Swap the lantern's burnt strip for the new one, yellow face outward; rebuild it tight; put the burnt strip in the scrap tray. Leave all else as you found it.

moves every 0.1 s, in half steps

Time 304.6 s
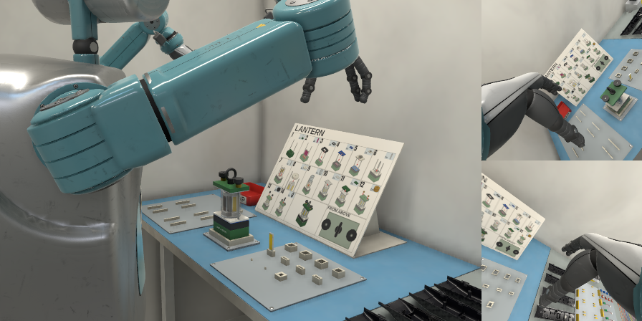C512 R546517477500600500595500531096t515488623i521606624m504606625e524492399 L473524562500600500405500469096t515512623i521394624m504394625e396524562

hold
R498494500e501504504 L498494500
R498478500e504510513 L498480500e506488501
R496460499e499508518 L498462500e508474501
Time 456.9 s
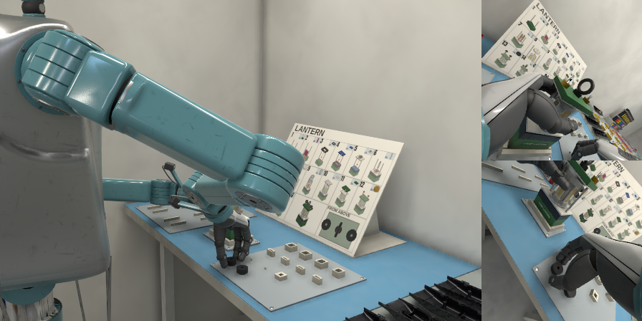C512 R497610497500600500562500579035t515522624i524572625m507572625e510540413 L497587536558501418418500442058t515490624i524417625m506417626e382575543

L515506470498490498500
L513504472
R500500500 L509502479
hold
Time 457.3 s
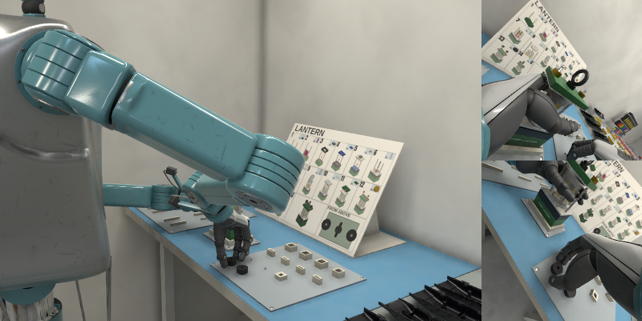C512 R497610497500600500562500579035t515522624i524572625m507572625e510540413 L500587531560500420420500440060t515490624i524416625m506415626e383577538

L501500496
hold
L500500500
Rt500502500i500498500m500498500
Rt500504500i500495500m500496500
Rm500496500
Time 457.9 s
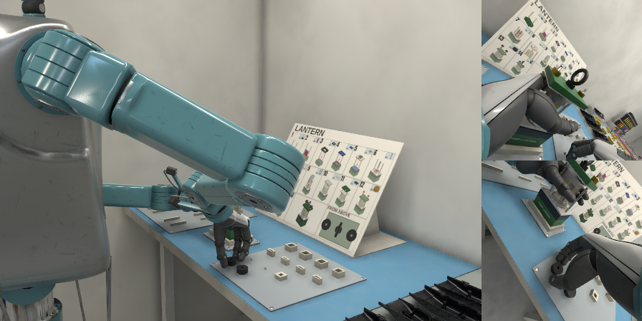C512 R497610497500600500562500579033t515523624i524571625m507571625e510540413 L500587531560500420420500440060t515490624i524416625m506415626e383577538

Rt500503500i500495500m500496500
Rt500503500i500495500m500496500
Rt500503500i500495500m500496500
Rt500503500i500495500m500496500
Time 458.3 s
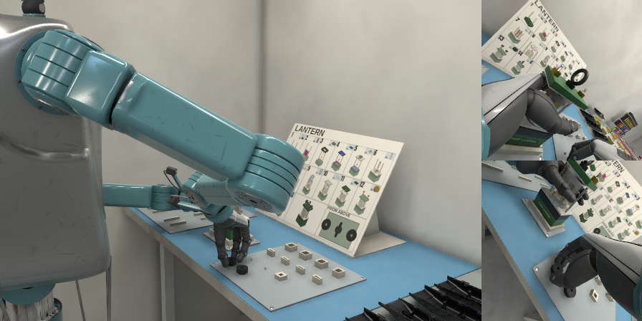C512 R497610497500600500562500579023t516527624i524564625m507565625e510540413 L500587531560500420420500440060t515490624i524416625m506415626e383577538

Rt500499500i500499500m500496500
Rm500495500
Ri500501500m500495500
Ri500499500m499500500
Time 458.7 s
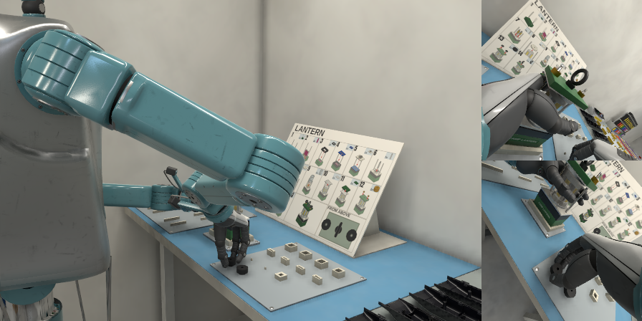C512 R497610497500600500562500579021t515526624i524563626m507561625e510540413 L500587531560500420420500440060t515490624i524416625m506415626e383577538

Rt500506499i500497499m500500499
Rt500508499i499496499m500500499
Rt500506499m500498499
Rt500506499m500497499
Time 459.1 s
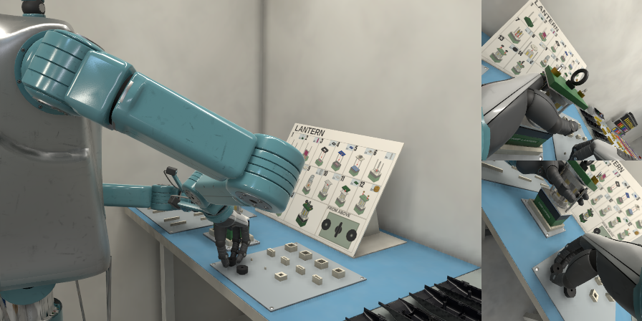C512 R497610497500600500562500579019t515528624i524563625m507561625e510540413 L500587531560500420420500440060t515490624i524416625m506415626e383577538

Rt501507499i500496499m500496499
Rt501508498i500495499
Rt501509498i499494499m500495499
hold
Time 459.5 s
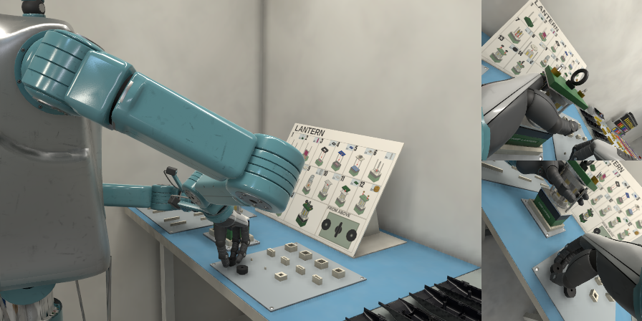C512 R497610497500600500562500579018t515528624i524562626m507561625e510540413 L500587531560500420420500440060t515490624i524416625m506415626e383577538

Rt501510498i499494498m499495498
R500488500 Lt500494500i500505500m500505500
R500468500t501511497i499494498
R501446504 Li500505500m500505500
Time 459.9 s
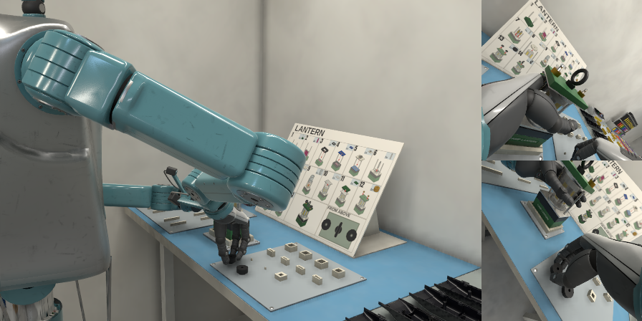C512 R497607497500600500562500579018t515528624i524562625m506560625e511539413 L500587531560500420420500440052t515487624i524420625m506419626e383577538

R502434511 Lt500496500i500505500m500506499
R502420523500498500500i499493498m500495498e517456517 Lt500496500i500505500m500506499
R504410535500494500500t501512497e517448529 Li500505500m500505500
R505404543500492500500e517444535 Lt500496500i500505500m500505500
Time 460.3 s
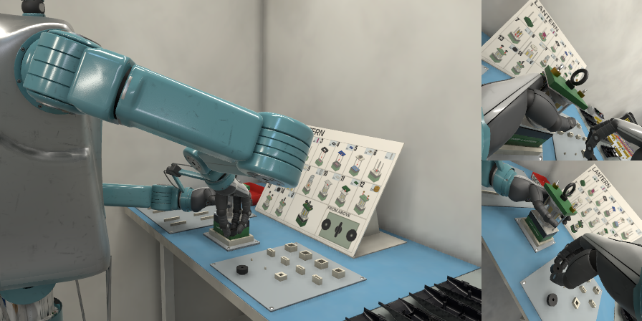C512 R497591502500600500560499580018t515528624i524562625m506560625e514531416 L500587531560500420420500440042t515482624i524425625m506425625e383577537

R507404546500492500500 Lt500496500i500505500m500504500
R506406550500492500500 Lt500496500i500505500m500505500
R507410554500492502500t501513497 Lt500496500i500499500m500505500
R508428560 Lt500496500i500498500m500505500
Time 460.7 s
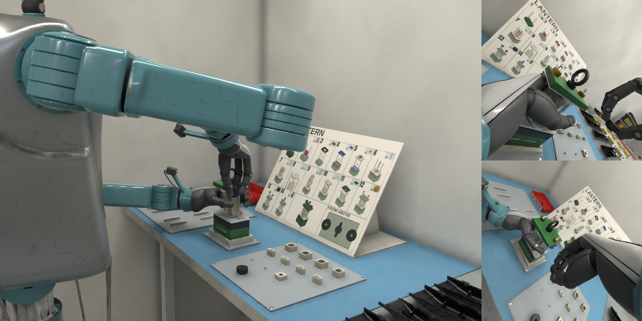C512 R499571512500600500555500583017t515529624i524562625m506560625e516520424 L500587531560500420420500440032t515478624i524430625m506431625e383577537

R509450568500498500500 Lt500496500m500505500
R508472572 Lt500495500m500505500
R509488570e484484558 Lt500495500m500505500
R505504554e484494546 Lt500495500m500505500
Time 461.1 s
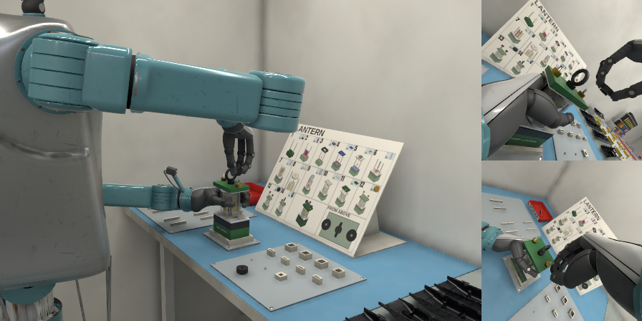C512 R500564526499600500555501584017t515529624i524562625m506560625e514516437 L500587531560500420420500440025t516473624i524428625m506437625e383577537

R503520529 Lt500495500m500505500
R500524510 Lt500501500m500505500
R502514500 Lm500505500
R500504500 Lt500499500m501500500
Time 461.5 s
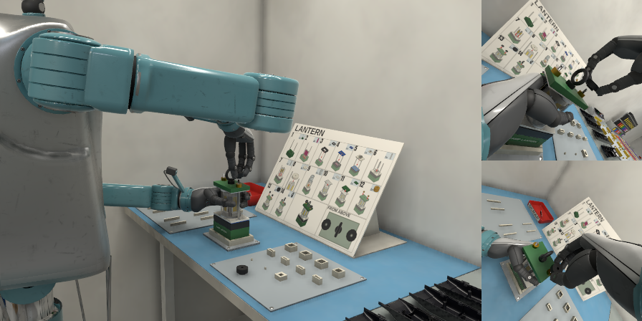C512 R501568530500600500555500584017t515529624i524562625m506560625e512517440 L500587531560500420420500440022t515472625i524427625m506443626e383577537

Lt501485496i499506499m500504498
Lt502473491i499512497m499509495
Lt503468487i498516496m499514493
L500502500t503473489m499514493
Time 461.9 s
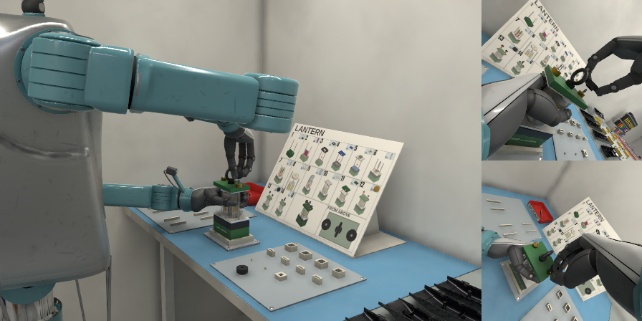C512 R501568530500600500555500584017t515529624i524562625m506560625e512518440 L500587531560500420420500440010t516464622i523433624m506445624e383577537

L500504500t502476490i499511498
L498510500
L498516500m499511494
L498520500
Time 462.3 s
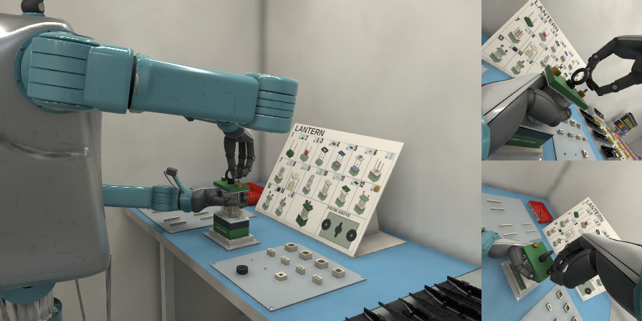C512 R501568530500600500555500584017t515529624i524562625m506560625e512517440 L500588531560499420420501440009t517464622i524434624m506446623e384577537

L496526499
L496528499
Lt501475489m499510495
hold
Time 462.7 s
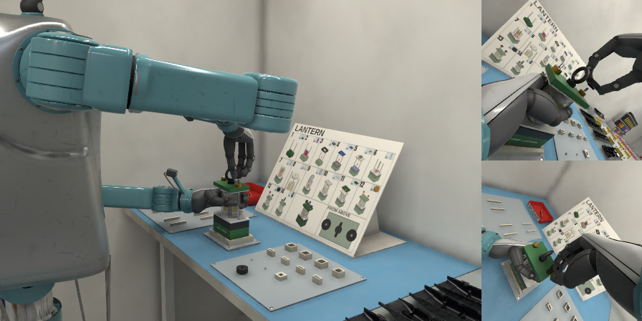C512 R500568530500600500555500584017t515529624i524562625m506560625e512518440 L500588531560500420420502440008t520463622i524434624m507446623e385577536

hold
hold
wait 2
R504502503
hold
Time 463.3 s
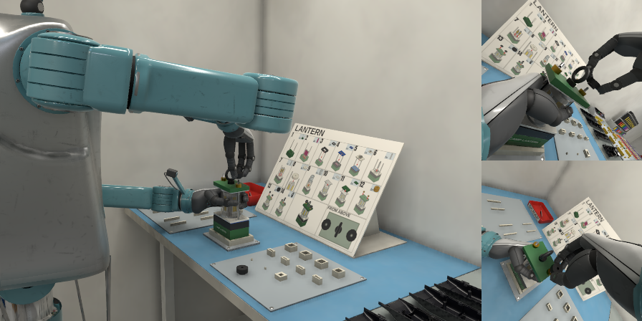C512 R501568530500600500555500584017t515529624i524562625m506560625e512518440 L500589531560501420420502440008t521463622i524434624m507446623e385577536

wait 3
R502502502
hold
hold
R502502502
hold
hold
R504504503
R504506503
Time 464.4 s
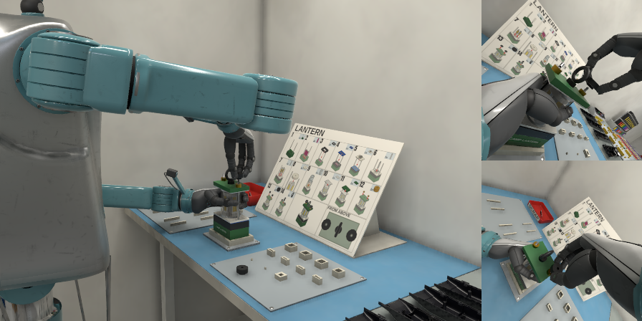C512 R501568531500600500555500584017t515529624i524562625m506560625e512518440 L500589531560501420420502440008t521463622i524434624m507446623e384577536

R502508502
R502508502
R502512502
R502514500500502500500
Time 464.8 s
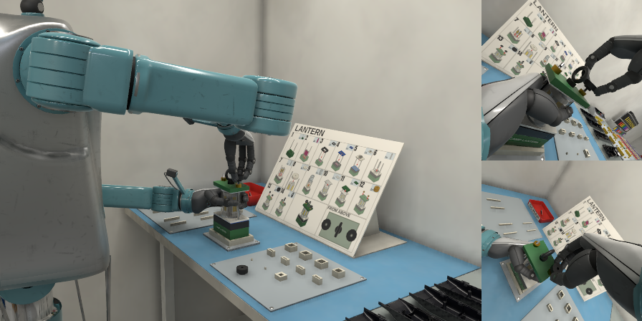C512 R501569531500600500555500584017t515529624i524562625m506560625e512519440 L500589531560501420420502440008t521463622i524434624m507446623e385577536

R502510500500516500500
R502504502500532500500
R502504502500540500500
R502504502500540500500
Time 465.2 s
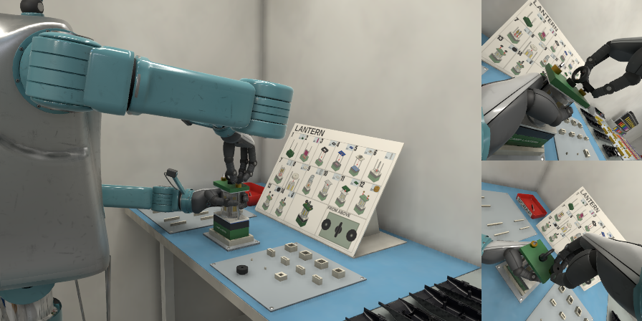C512 R501571530500600500569500572017t514528624i524561625m506560625e510520443 L500589531560501420420502440008t521463622i524434624m507446623e385577536

R502504500498540500500e485500530
R502504500498538500500
R504504503500526500500
hold
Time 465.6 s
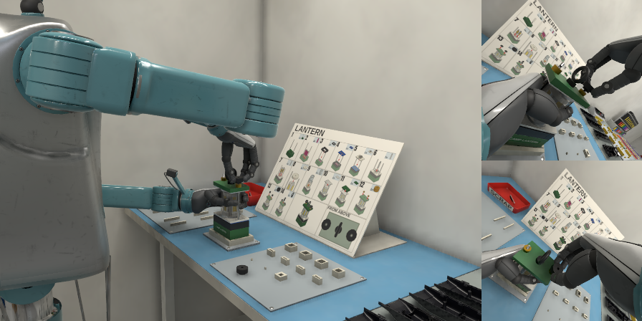C512 R501571530500600500584500553017t514528624i524561625m506560625e507521449 L500589531560501420420502440008t521463622i524434624m507446623e385577536

hold
R502502502
Rt503514496i499493498
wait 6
Rt504513497
Rt502506499i499497499m500498499
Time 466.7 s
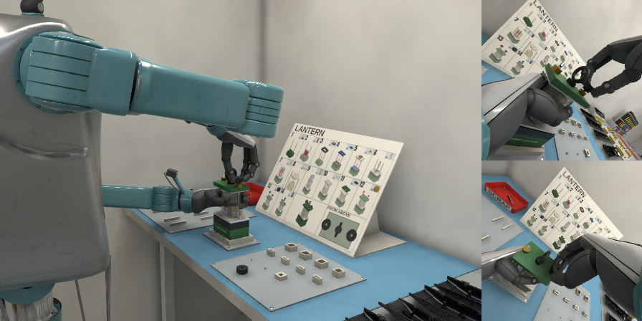C512 R501571530500600500585500553017t514528624i524561625m506560625e507521449 L500589531560501420420502440008t521463622i524434624m507446623e384577536

Rt499500500i500501500m500501500
R502502502t500499500
Rt500499500i500502500m500502500
Rt500498500i500502500m500502500
Rt500497500i500503500m500504500
Rt501491500i500510500m500511500
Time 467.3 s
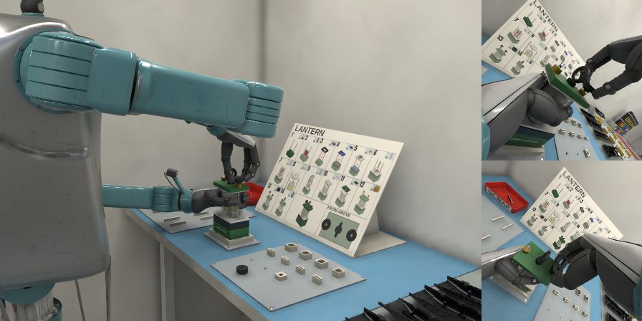C512 R501571531500600500585500553025t513525625i524565625m506564625e507521449 L500589531560501420420502440008t521463622i524434624m507446623e384577536

Ri500511500m500511500
Rt501495500i500508500
Rt501499500m500504500
hold
hold
